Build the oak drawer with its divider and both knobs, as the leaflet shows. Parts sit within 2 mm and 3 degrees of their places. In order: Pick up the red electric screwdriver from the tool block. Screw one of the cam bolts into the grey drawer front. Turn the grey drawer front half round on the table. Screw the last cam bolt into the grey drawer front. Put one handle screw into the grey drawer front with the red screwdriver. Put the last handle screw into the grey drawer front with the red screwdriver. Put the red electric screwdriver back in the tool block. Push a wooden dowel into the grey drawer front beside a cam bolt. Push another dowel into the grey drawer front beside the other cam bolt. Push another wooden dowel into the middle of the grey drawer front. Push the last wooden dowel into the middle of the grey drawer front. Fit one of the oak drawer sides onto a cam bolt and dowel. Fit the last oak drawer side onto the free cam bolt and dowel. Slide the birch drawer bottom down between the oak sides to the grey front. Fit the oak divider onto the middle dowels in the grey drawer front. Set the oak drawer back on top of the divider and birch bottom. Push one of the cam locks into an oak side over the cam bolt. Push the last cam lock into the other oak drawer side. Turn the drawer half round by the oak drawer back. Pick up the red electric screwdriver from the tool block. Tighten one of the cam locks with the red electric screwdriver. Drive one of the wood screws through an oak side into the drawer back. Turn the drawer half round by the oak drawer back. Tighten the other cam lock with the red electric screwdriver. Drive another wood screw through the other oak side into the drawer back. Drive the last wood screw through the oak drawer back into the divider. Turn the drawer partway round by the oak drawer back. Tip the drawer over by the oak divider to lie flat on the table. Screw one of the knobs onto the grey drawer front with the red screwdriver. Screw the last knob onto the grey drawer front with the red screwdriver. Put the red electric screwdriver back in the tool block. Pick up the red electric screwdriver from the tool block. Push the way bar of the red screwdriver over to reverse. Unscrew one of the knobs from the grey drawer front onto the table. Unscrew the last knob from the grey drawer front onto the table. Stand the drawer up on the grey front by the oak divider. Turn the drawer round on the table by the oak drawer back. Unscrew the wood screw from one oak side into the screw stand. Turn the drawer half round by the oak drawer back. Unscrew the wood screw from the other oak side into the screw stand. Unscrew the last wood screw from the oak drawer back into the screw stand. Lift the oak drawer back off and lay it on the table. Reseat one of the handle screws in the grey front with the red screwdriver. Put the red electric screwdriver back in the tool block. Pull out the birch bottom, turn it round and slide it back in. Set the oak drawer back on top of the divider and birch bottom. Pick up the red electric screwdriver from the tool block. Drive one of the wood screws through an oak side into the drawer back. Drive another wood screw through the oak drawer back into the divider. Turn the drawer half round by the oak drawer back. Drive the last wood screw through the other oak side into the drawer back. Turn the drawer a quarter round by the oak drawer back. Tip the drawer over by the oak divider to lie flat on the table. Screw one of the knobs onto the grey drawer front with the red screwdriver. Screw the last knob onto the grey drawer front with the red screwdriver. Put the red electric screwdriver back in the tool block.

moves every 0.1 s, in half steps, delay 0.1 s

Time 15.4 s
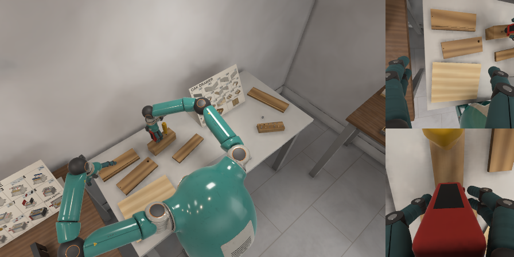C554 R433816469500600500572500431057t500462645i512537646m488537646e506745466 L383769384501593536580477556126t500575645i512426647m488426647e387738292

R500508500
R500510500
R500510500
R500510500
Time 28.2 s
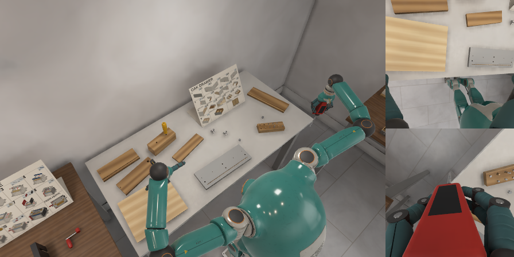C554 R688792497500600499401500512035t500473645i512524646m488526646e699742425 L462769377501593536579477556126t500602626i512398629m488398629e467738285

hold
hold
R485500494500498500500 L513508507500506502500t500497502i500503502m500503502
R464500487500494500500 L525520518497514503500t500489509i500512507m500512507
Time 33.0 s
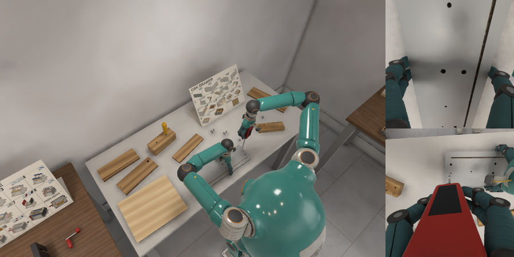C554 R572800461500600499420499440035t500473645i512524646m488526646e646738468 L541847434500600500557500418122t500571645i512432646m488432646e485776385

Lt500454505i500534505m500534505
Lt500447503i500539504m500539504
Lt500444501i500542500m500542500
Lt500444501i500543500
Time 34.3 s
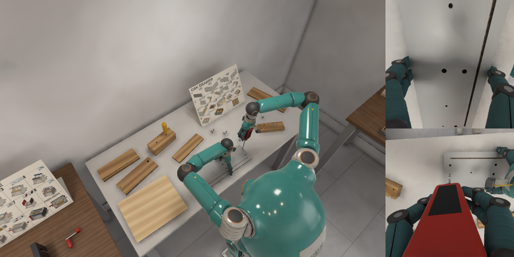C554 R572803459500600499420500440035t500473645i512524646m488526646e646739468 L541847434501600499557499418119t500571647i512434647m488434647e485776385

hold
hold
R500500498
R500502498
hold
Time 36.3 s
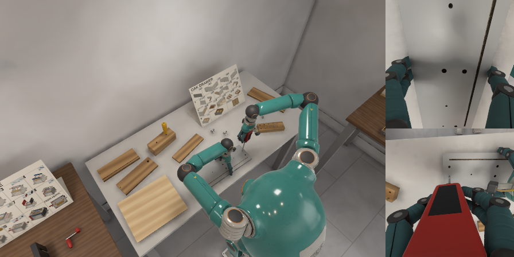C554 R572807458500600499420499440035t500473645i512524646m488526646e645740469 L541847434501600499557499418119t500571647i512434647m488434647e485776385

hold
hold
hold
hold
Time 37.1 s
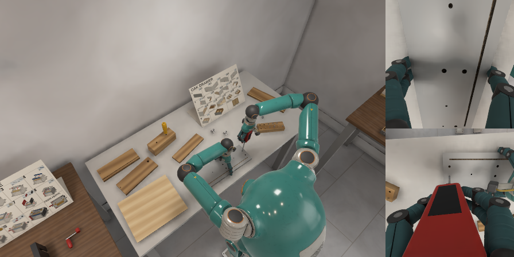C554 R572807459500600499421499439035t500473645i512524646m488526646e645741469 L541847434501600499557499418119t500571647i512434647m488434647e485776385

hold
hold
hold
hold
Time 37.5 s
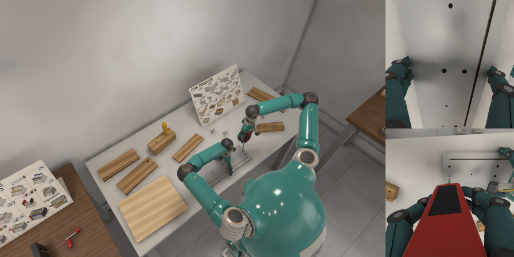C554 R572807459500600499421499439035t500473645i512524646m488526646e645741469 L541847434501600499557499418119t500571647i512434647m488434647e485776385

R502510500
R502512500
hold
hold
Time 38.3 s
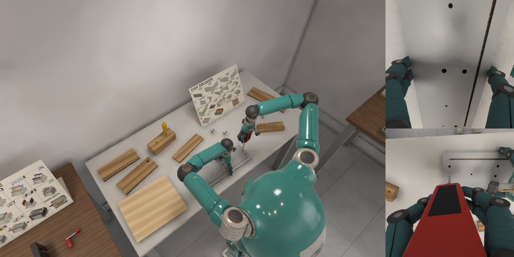C554 R572807459500600500421499439035t500473645i512524646m488526646e645741469 L541847434501600499557499418119t500571647i512434647m488434647e485776385

R502522500t500544475i500467485m500465485
R502524500
R502524500
R502524500
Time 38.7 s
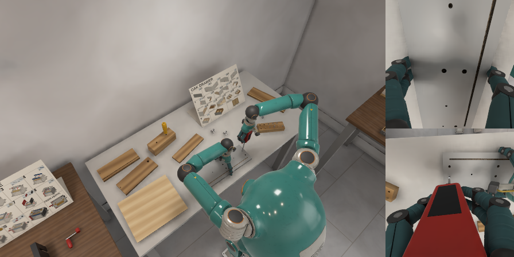C554 R572807459500600500421500439035t500473645i512524646m488526646e645741469 L541847434501600499557499418119t500571647i512434647m488434647e485776385

R502524500
R502524500
R502524500
R502524500
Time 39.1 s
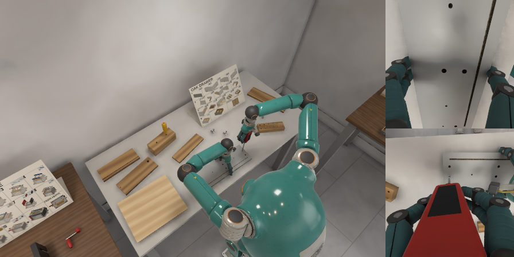C554 R572808459500600500421500439035t500473645i512524646m488526646e645741469 L541847434501600499557499418119t500571647i512434647m488434647e485776385

R504524501
R504524501
hold
hold
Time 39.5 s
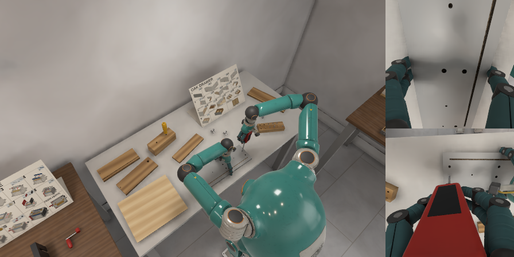C554 R572808459500600500421500439035t500473645i512524646m488526646e645741469 L541847434501600499557499418119t500571647i512434647m488434647e485776385

hold
hold
hold
R502522500
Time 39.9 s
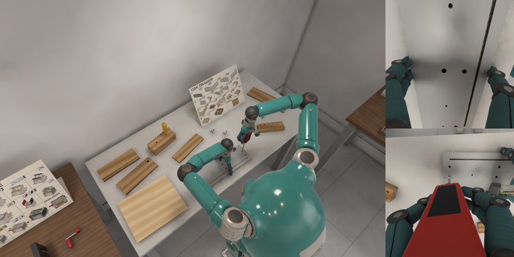C554 R572809459500600500421500438035t500473645i512524646m488526646e645742469 L541847434501600499557499418119t500571647i512434647m488434647e485776385

R502524500
R502526500
hold
hold
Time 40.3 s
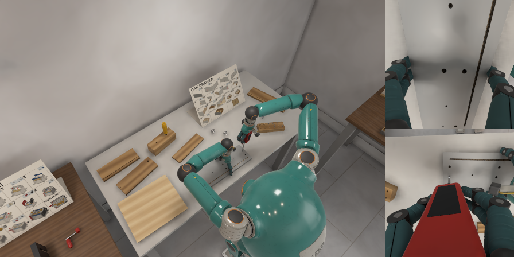C554 R572809458500600500422500438035t500473645i512524646m488526646e645742469 L541847434501600499557499418119t500571647i512434647m488434647e485776385

R504512501
R504500501
R502488500
R502478500
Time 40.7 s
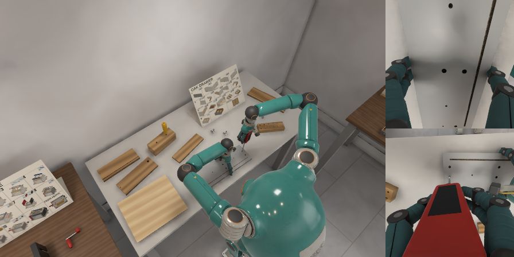C554 R572808459500600499421500439035t500473645i512524646m488526646e645742469 L541847434501600499557499418119t500571647i512434647m488434647e485776385

R500480500
hold
Lt500444501i500542501m500542501
R500500500 L500502500
hold
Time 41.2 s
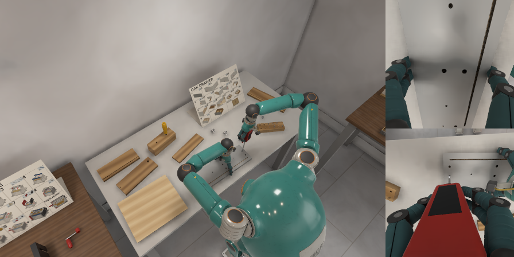C554 R572805459500600499420499440035t500473645i512524646m488526646e646741469 L541847434501600499557499418119t500571647i512434647m488434647e485776385

hold
hold
R500502500
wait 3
R502488500
R505474503500502498500
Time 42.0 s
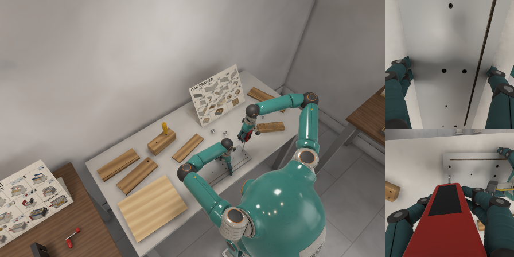C554 R572806459500600499420499440035t500473645i512524646m488526646e646741469 L541847434501600499557499418119t500571647i512434647m488434647e485776385

R521456517500508498500
R538446531500514500500
R557446546500522500500
R571452558500528500500
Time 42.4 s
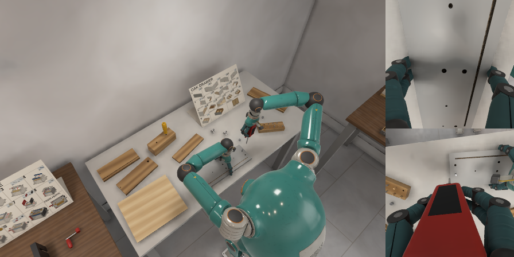C554 R578796463500600499416500446035t500473645i512524646m488526646e651738467 L541847434501600499557499418119t500571647i512434647m488434647e485776385

R579460566500530500500
R586466570500532498500
R587478568500532498500
R583488567500532500500
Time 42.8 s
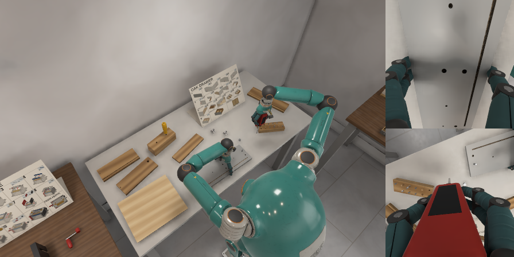C554 R593789476500600499407500464035t500473645i512524646m488526646e665738460 L541847434501600499557499418119t500571647i512434647m488434647e485776385

R584502569500532498500
R586512570502532499500
R583524567500532498500
R581532566500530500500
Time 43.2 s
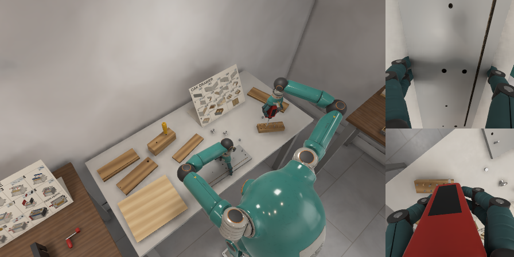C554 R614789492500600499401500490035t500473645i512524646m488526646e675739454 L541847434501600499557499418119t500571647i512434647m488434647e485776385

R576536561500528500500
R569536555502526499500
R548528540502518499500
R529516523502510500500
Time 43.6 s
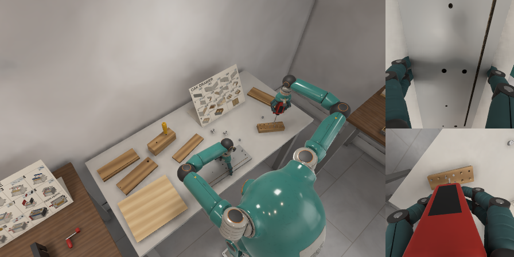C554 R630797505500600499401500510035t500473645i512524646m488526646e680741451 L541847434501600499557499418119t500571647i512434647m488434647e485776385

R512506509500506500500
hold
hold
hold
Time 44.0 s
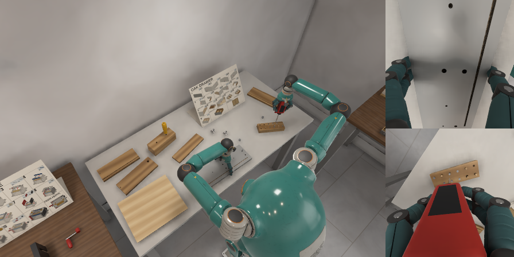C554 R633799507500600499401500514035t500473645i512524646m488526646e680741450 L541847434501600499557499418119t500571647i512434647m488434647e485776385

hold
hold
R498496500
hold
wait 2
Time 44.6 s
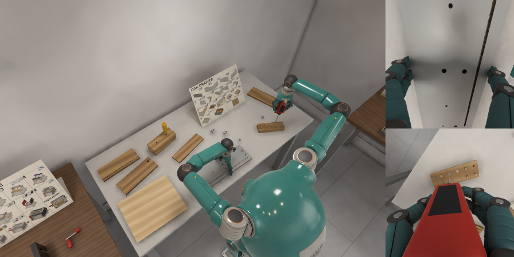C554 R632799507500600499401500514035t500473645i512524646m488526646e680741450 L541847434501600499557499418119t500571647i512434647m488434647e485776385

R499506496
R498514491
R500518490
R500516490
R500508492
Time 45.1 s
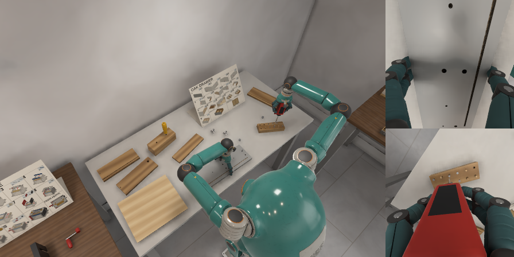C554 R632801506500600499401500514035t500473645i512524646m488526646e681741450 L541847434501600499557499418119t500571647i512434647m488434647e485776385

hold
hold
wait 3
R500502500
R500506500
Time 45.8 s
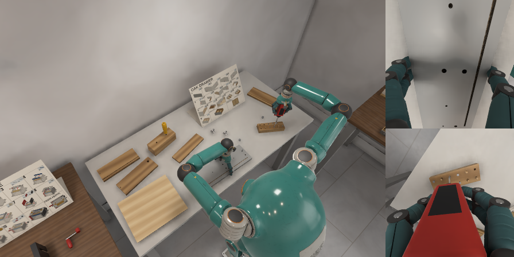C554 R632803505500600499401500514035t500473645i512524646m488526646e681741449 L541847434501600499557499418119t500571647i512434647m488434647e485776385

R500506500
R500506500
R500506500
R498506500
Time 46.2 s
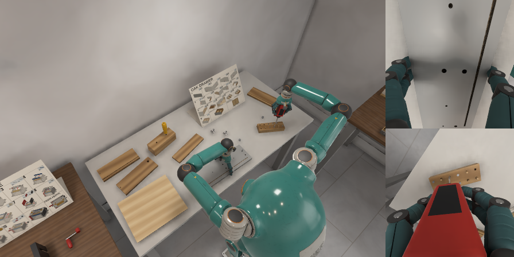C554 R632804505500600499401500514035t500473645i512524646m488526646e681741449 L541847434501600499557499418119t500571647i512434647m488434647e485776385

hold
hold
hold
R502498500
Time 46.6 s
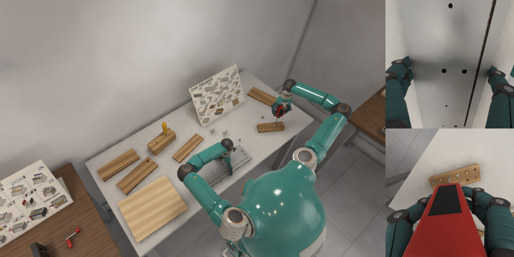C554 R632804505500600499401500514035t500473645i512524646m488526646e681741450 L541847434501600499557499418119t500571647i512434647m488434647e485776385

R502488500
R500468500
R498454500
R498448501 Lt500445502i500543501
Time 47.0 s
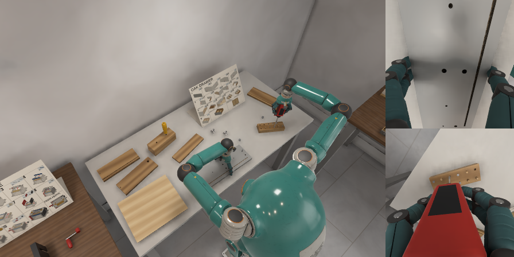C554 R632802505500600499401500514035t500473645i512524646m488526646e681741449 L541847434501600499557499418119t500571647i512434647m488434647e485776385

R498450501
R500462502
R500476502
hold
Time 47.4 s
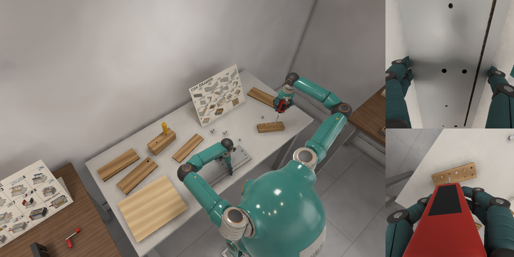C554 R632792505500600499401500514035t500473645i512524646m488526646e681740450 L541847434501600499557499418119t500571647i512434647m488434647e485776385

R498494500
hold
R500498500
hold
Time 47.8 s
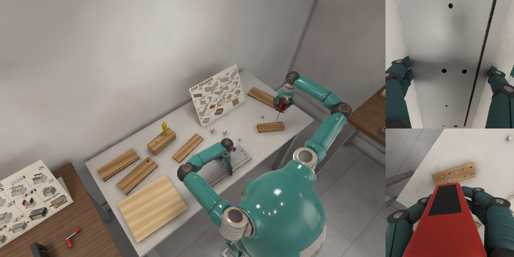C554 R632791505500600499401500514035t500473645i512524646m488526646e680740450 L541847434501600499557499418119t500571647i512434647m488434647e485776385

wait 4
R502498500 L500490500
L500476500502498500500
R500498500 L498464500502488500500
L496462499502476500500
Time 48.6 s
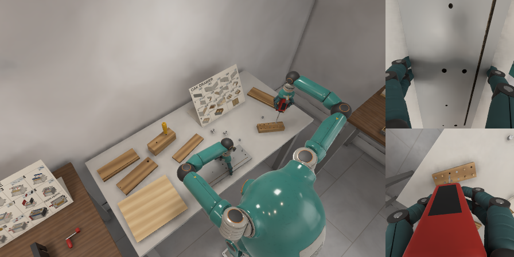C554 R632791505500600499401500514035t500473645i512524646m488526646e680740450 L541845434501600499557499418119t500571647i512434647m488434647e485775385

L494474499502458500500
L492486498500444500500
L492494498500438500500
L492498498500436500500
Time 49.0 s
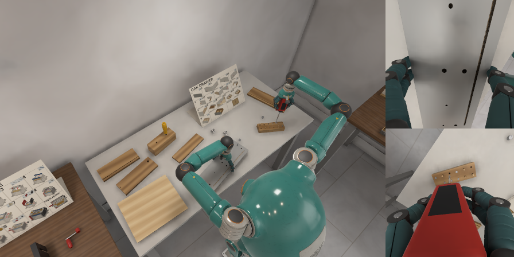C554 R632791505500600499401500514035t500473645i512524646m488526646e680740450 L540840434501600501575500433119t500571647i512434647m488434647e484773384

L492498498500436500500
L490498498500436500500
L490496498500438500500
L492496498500438500500
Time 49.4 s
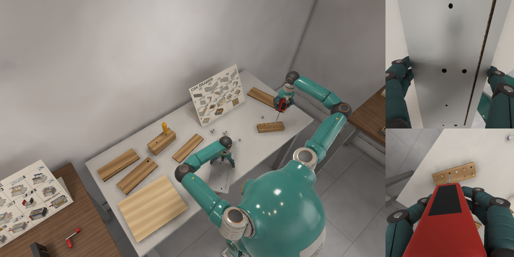C554 R632791505500600499401500514035t500473645i512524646m488526646e680740450 L538840433500600501598500481119t500571647i512434647m488434647e482774383

L492496498500436500500
L492498498500436500500
L490498498500436502500
L490498498500436502500
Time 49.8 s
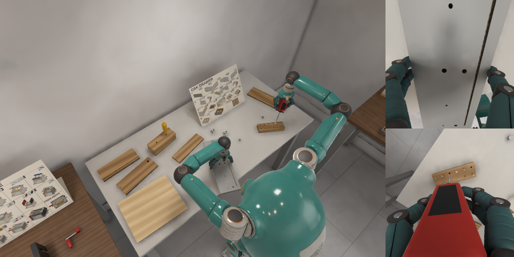C554 R632791505500600499401500514035t500473645i512524646m488526646e680740450 L536840433500600500597500522119t500571647i512434647m488434647e481775381

L492498498502438500500
L492498498502438500500
L490496498500438500500
L490496498500436500500
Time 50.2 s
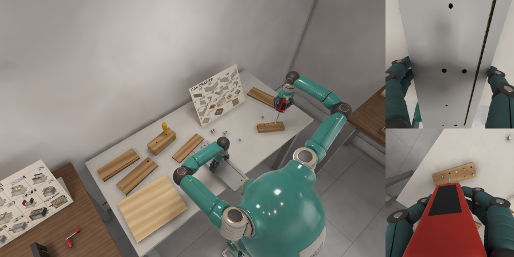C554 R632791505500600499401500514035t500473645i512524646m488526646e680740450 L534841433500600501573500569119t500571647i512434647m488434647e480777380

L490496498500436500500
L490496498500436500500
L490496498500436500500
L490498498500436500500
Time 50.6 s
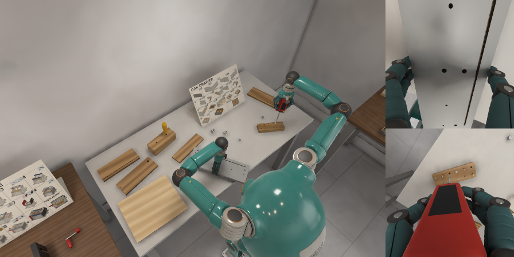C554 R632791505500600499401500514035t500473645i512524646m488526646e680740450 L532840432500600500533500594119t500571647i512434647m488434647e479778379

L492498498500436500500
L492498498500436502500
L490496498500436502500
L490496498502436500500
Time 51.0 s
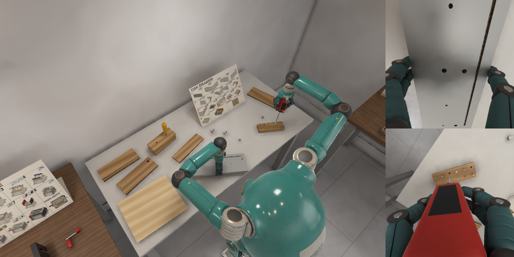C554 R632791505500600499401500514035t500473645i512524646m488526646e680740450 L530841432499600500486500599119t500571647i512434647m488434647e478780378

L490502498502442500500
L493510496500452500500
L497524497500470500500
L498532500500488500500
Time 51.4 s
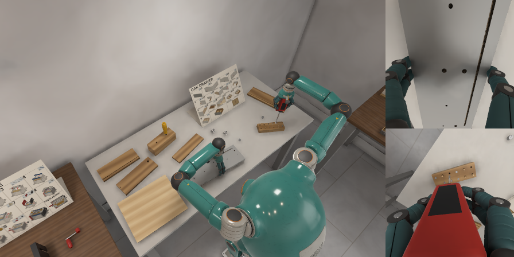C554 R632791505500600499401500514035t500473645i512524646m488526646e680740450 L528841432499600500449500586119t500571647i512434647m488434647e478782376

L500526500
L500514498
hold
L500504498498500500500
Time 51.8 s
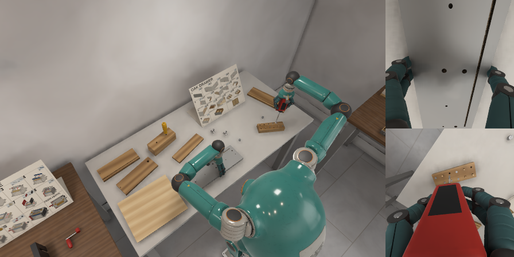C554 R632791505500600499401500514035t500473645i512524646m488526646e680740450 L528847432499600501441499581119t500571647i512434647m488434647e478785376

hold
hold
R488492491500496500500
R472486481500490500500
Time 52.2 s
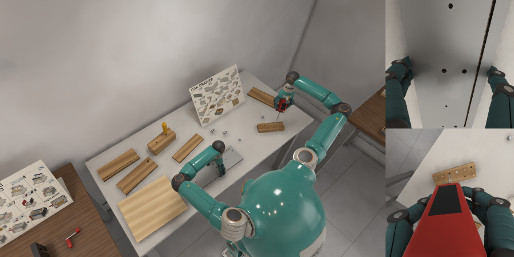C554 R632791505500600499401500514035t500473645i512524646m488526646e680740450 L528847432499600501441498581119t500571647i512434647m488434647e478785376

R447476465500484500500
R427470450500478500500
R415470441500474500500
R408472437500472500500
